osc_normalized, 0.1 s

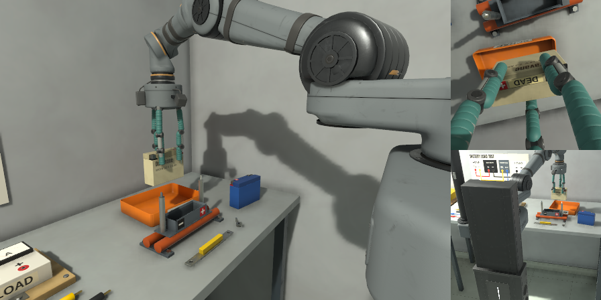R 692 -169 984, -2 1 -100, -45 90 2, 56. Base. Camera 149 358 1167, 54 -82 -21, -84 -55 1

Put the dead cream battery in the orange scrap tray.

[0.007, 0.002, -0.100, 0.000, 0.000, 0.000, 0.26, 0.000, 0.000, 0.000]
